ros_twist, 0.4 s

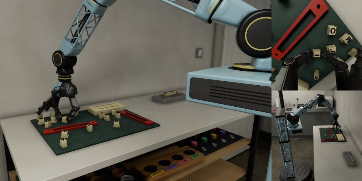R 818 224 41, 5 2 -100, 89 45 5, 20, tips 0 -22 176, 30 124 157, 0 21 178, -30 125 157. Base. Camera -106 765 395, 64 -74 -21, -75 -66 2

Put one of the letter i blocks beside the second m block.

twist: {linear: {x: 0.001, y: 0.001, z: 0.047}, angular: {x: 0.00, y: 0.00, z: 0.00}}
gripper: {position: 0.003}
thumb: {thumb_x: 0.000, thumb_y: 0.004, thumb_z: -0.004}
index: {index_x: 0.000, index_y: -0.021, index_z: 0.017}
middle: {middle_x: 0.000, middle_y: -0.010, middle_z: -0.006}
ring: {ring_x: 0.000, ring_y: -0.020, ring_z: 0.016}
cmd_vel: {linear: {x: 0.000, y: 0.000}, angular: {z: 0.000}}
